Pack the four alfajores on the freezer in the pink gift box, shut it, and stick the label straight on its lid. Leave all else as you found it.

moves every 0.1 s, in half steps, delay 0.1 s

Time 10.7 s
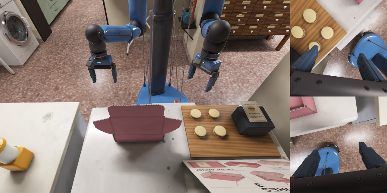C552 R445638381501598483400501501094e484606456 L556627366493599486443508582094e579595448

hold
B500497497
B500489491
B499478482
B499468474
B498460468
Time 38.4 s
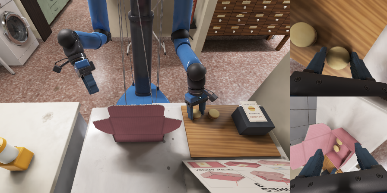C552 R442623348539571441454570554075e432616454 L559664347516593466410500457051e543615447

L500486500
L500462500
L486442497
L463432496500504500500
L435438492500510500500
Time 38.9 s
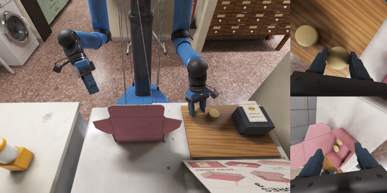C552 R442623348539571441454570554075e432616454 L556655347516593466409500458051e543614445

L412456490502514501500
L400470490502516501500
L396476489500516500500
L396482489499516502500
L396488489499516502500
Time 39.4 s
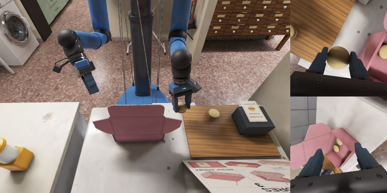C552 R442623348539571441454570554075e432616454 L531645343512593464404501470051e536612439

L395494491500516500500
L393494490500516500500
L394496488501516503500
L394496488501516503500
L393496490500516500500
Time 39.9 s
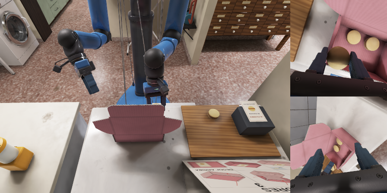C552 R442623348539571441454570554075e432616454 L502643340506593464401500485051e526608432

L396496489498516499500
L410502490499514502500
L438514495499510502500
L467518497
L490510499
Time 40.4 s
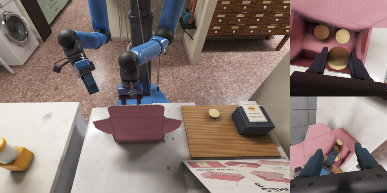C552 R442623348539571441454570554075e432616454 L479645337501593463400500497051e518604427

hold
hold
hold
L499522502
L499546502
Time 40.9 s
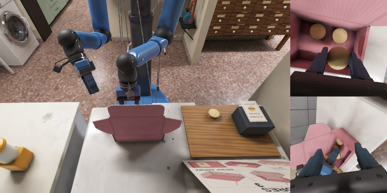C552 R442623348539571441454570554075e432616454 L478646337501593462400500497051e518604427

L501562503
L502564501500502500500
L501556503
L499542502
L499530502
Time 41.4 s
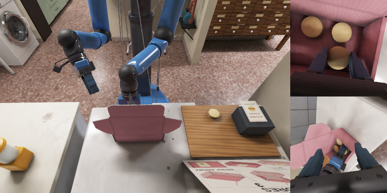C552 R442623348539571441454570554075e432616454 L479662337501593463400500498051e518604428

L500520500
L500510500
hold
hold
L502498501500500500510
hold
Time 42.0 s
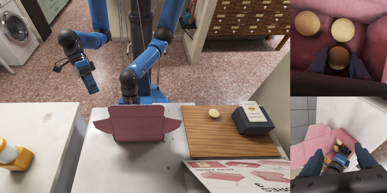C552 R442623348539571441454570554075e432616454 L479666337501593463400500498051e518604428

hold
L499500502
hold
hold
L500496500
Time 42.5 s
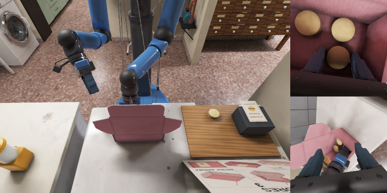C552 R442623348539571441454570554075e432616454 L479666337501593463400500498061e518604428

L500476500
L500452500
L501424504
L506408508500498500500
L534416512500494500500
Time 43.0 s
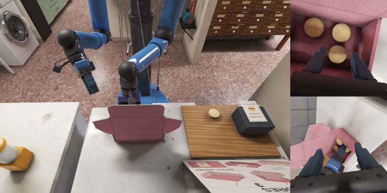C552 R442623348539571441454570554075e432616454 L479654338501593462400500498061e519605428

L566434513500488500500
L594466510503484499500
L610492507503482499500
L614504506500482500500
L614506508500482500500
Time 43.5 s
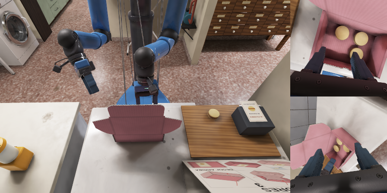C552 R442623348539571441454570554075e432616454 L501642341505593464401500485061e526608433

L612506508500480500500
L612506508501480498500
L611508510501480498500
L612512512500482500500
L612514512498482499500
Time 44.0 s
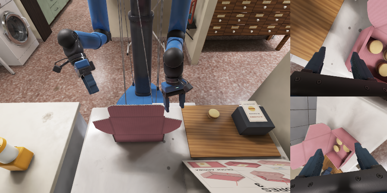C552 R442623348539571441454570554075e432616454 L535645344512593465406499466061e538613441

L610516513499480497500
L610516513501480498500
L610518513501482498500
L608518513500482500500
L605518514500480500500
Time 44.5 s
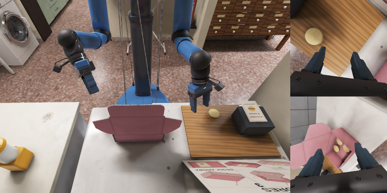C552 R442623348539571441454570554075e432616454 L562649348518593468413500451061e544614444

L589516512499484497500
L565512508499488497500
L534504506
L510500501
hold
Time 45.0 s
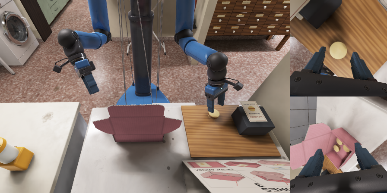C552 R442623348539571441454570554075e432616454 L580652351522593469418500442061e548614445

hold
L503516492
L508532484
L508538484
L505536491
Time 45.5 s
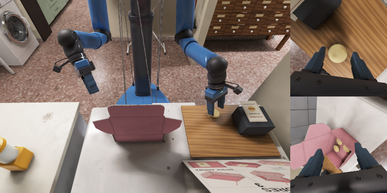C552 R442623348539571441454570554075e432616454 L581658348522593469418500442061e548613443

L501532496
L500526500
L499514502
hold
hold
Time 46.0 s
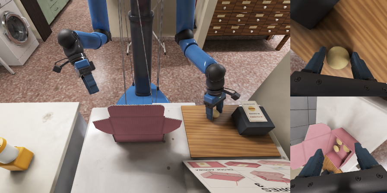C552 R442623348539571441454570554075e432616454 L581664348522593469418500442061e548613443

hold
L500500500500500500489
hold
hold
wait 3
L500484500
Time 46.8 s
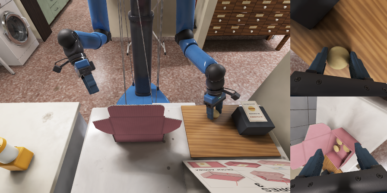C552 R442623348539571441454570554075e432616454 L581664348522593469418500442051e548613443

L500460500
L484442498500504500500
L455438495502508501500
L427448491502514501500
L406466490500520500500
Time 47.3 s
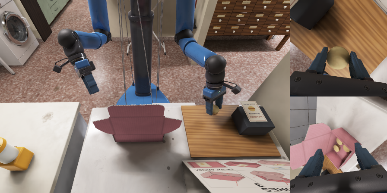C552 R442623348539571441454570554075e432616454 L572651346520593469415500447051e547613442

L395480491500522500500
L391484489500522500500
L392482487499522502500
L392484487499522502500
L391486489500522500500
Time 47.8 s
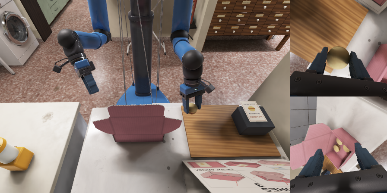C552 R442623348539571441454570554075e432616454 L543646343513593465406500466051e540613440

L391488489500522500500
L391490489501522503500
L390492489501522503500
L390494489500522500500
L391494489500522500500
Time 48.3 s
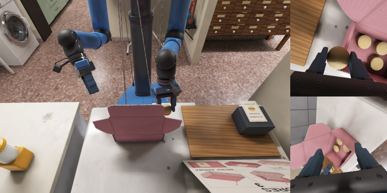C552 R442623348539571441454570554075e432616454 L513643339506593463401501486051e532610434

L407500493499520502500
L436514494499514502500
L465516496499508502500
L487508500
hold
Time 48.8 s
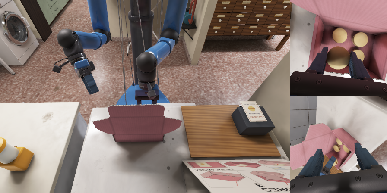C552 R442623348539571441454570554075e432616454 L497646337501593463400500498051e527608431

L502500501
hold
L500512500
L500534500
L502552501
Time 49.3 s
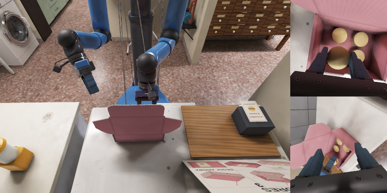C552 R442623348539571441454570554075e432616454 L497649337501593463400500497051e527608432

L502564501
L502562501
L502550501
L500536500
L500526500
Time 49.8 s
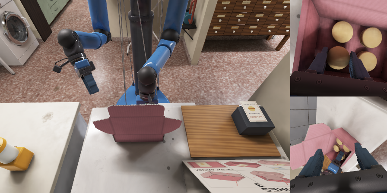C552 R442623348539571441454570554075e432616454 L498664337501593463400500497051e527609433

L500516500
hold
hold
L499500502500500500510
hold
hold
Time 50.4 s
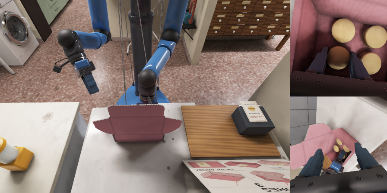C552 R442623348539571441454570554075e432616454 L498666337501593463400500497057e527609433

L500498500
L500494500
L500478500
L500458500
L501432504
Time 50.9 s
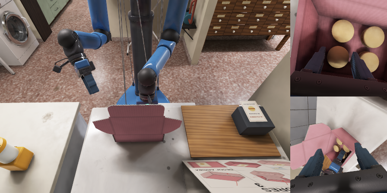C552 R442623348539571441454570554075e432616454 L498662337501593463400500497061e527609433

L502414507
L510410508497494503500
R503498499 L521416507492484506500
R512490489497506497500 L530444504488478511500
R525480477491514495500 L536472500486474514500
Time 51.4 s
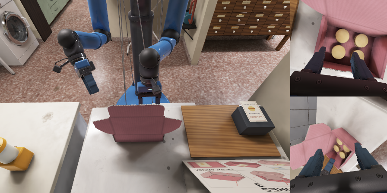C552 R443623348539571441455571555075e432616454 L500641339501591458401496490061e528610434

R538472465486522491500 L539484497486472516500
R547466457485526488500 L541484498486472516500
R550462454484526486500 L541484498486474516500
R548460453483524483500 L539484497486474516500
R548462455481524483500 L539486499487474519500
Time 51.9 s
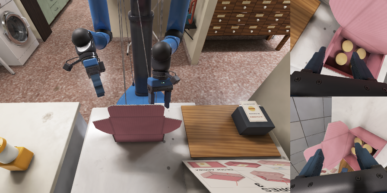C552 R456613336530556423477582552075e435616452 L512636339499584445409476465061e534613443

R548462455481524483500 L539484499486474521500
R556464450483520483500 L539484499484476520500
R560472445484516484500 L539486499485478518500
R560486443489510490500 L532488499490480516500
R559498442495504496500 L522490497493486513500
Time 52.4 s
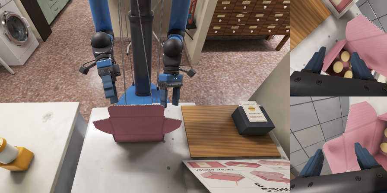C552 R469605324523541412497591542075e438615447 L522632339498576435423457452061e538615449

R550504450 L511494498495492507500
R539506463
R519504481
R506500496
hold
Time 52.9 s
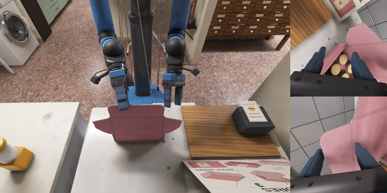C552 R480606314523540411499591541075e443612437 L524631338498574433428453449061e539616451

hold
R500512500 L500500500500500500514
R500524500500498500500
R499520510
R498508523
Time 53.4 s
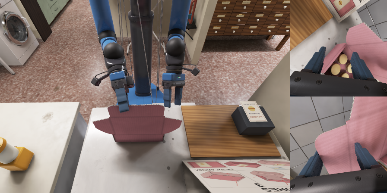C552 R480609314524539411498592540076e443613438 L524631338498574433428453449070e539616451

R498510529
R498514531
R497522533
R498530535
R496544535504500499500
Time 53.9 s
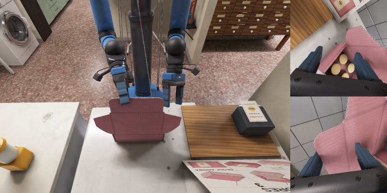C552 R480610323524538411499592538077e441615447 L524631339498574433428452449075e539615451

R496560530
R492574523
R488568509
R489560500
R493556495
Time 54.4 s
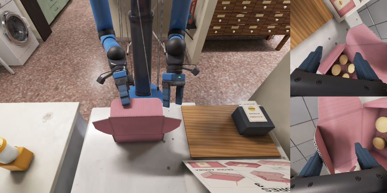C552 R478624328524538411499592539076e438617455 L524631338498574433428453449075e539616451

R497548490
R498538487
R498524489
R497510497
R499484508 L497502497499496504500
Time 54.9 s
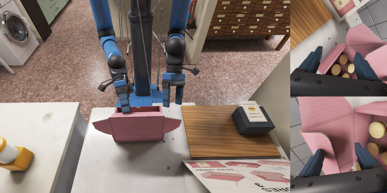C552 R478630326524539411499592540075e438616454 L524631338498574433428453449075e539616451

R499458515 L497502497497488509500
R495434502 L494504498494482517500
R484426484502498501500 L492504497493480521500
R452450475503496503500 L492504493492478523500
R416482473505492504500 L492506493492478523500
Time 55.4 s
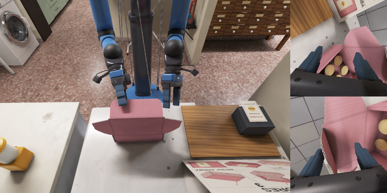C552 R475616326525540412498591541075e439616451 L523632337498571429443441443075e539616453

R399502475507490505500 L491506495492478523500
R395508478506490506500 L491504495492478523500
R397510481506490506500 L491502495491478525500
R404512479506490506500 L493504495491478525500
R423534473508486507500 L493504495491480525500
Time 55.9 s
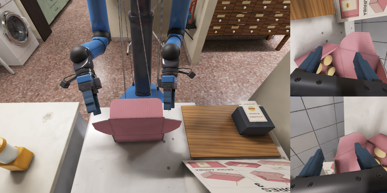C552 R446618318531547418488588546075e432614442 L520633335499564423474425439075e539616456

R449556463510482508500 L494506494491480525500
R489574458511480506500 L492506493493480525500
R525582460511480506500 L490506492494482523500
R534572470509484505500 L484514486495488515500
R528552480505488504500 L479522480
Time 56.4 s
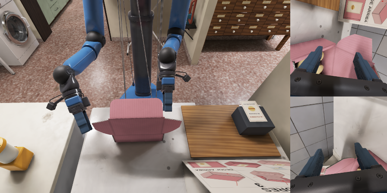C552 R444637308542556429474583550075e429609429 L517636333499558418500418442075e539616457

R514528490 L486516485499500502500
R503508497500498500500
hold
hold
hold
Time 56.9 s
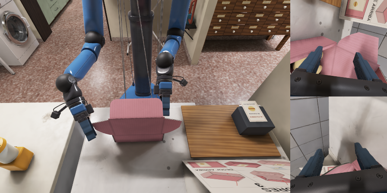C552 R445640306544557431472582550075e429608426 L516638331499558418501418442075e538616455

hold
L496506499
R501500504 L494514500
R502500524 L496514501
R504498544 L497510501
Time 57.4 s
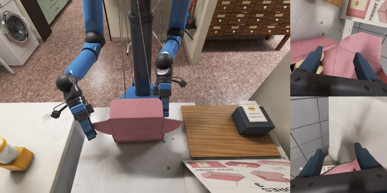C552 R446641308544557431472582550075e430609429 L515640331499557418501418442075e538616455

R505498557500502500500 L499508502
R510498561502506501500
R518498551502516501500
R525498536500526500500 L500506500
R532498528500532500500
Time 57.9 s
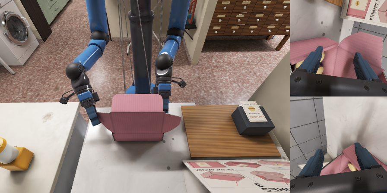C552 R447640322537558427477582553075e432614442 L515640331499557418500418443075e538616455

R536496525500534500500
R540496520499532502500
R541496517499532502500
R535498510499526502500
R527500503499518504500
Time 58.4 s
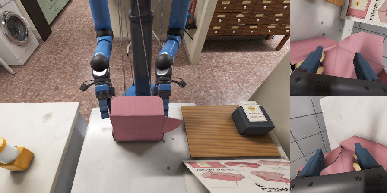C552 R457639328513558419494582557075e436616453 L515640331499557418501418443075e538616455

R515508501499510502500
R506514500 L500504500
L500498500
L504490499
L527490495500504500500
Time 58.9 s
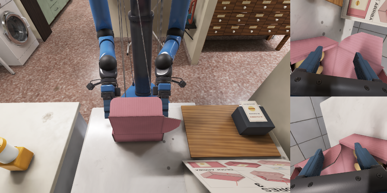C552 R459640329507557418497582557075e437616454 L515640331499558418501418442075e538616455

L553496489499510502500
R502506501 L579500486501514503500
L593500478501518503500
L577502455499526502500
L550506431500532500500
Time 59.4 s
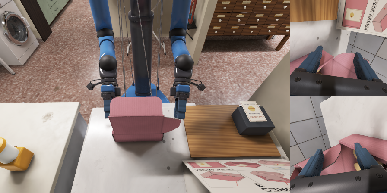C552 R459640329507557418497582557075e437616454 L534639325485558420493418443075e542616451

R501506498 L514506424500534500500
L483504433500534500500
L470502453500530500500
L470500477498522499500
L481500493500512500500
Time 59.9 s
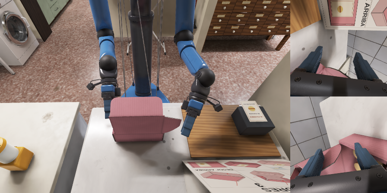C552 R459640329508557418497582557075e437616454 L532640310463557427477418447075e546610432

L492500497
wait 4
L500502500
hold
hold
L501502498
hold
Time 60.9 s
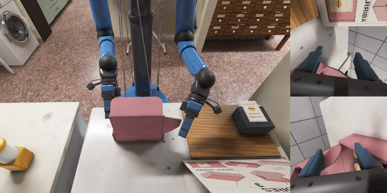C552 R459640329508557418497582557075e437616454 L531641310462557428477418447075e546609432

hold
L496498522
L493498544
L488500557500498500500
L486498559500496500500
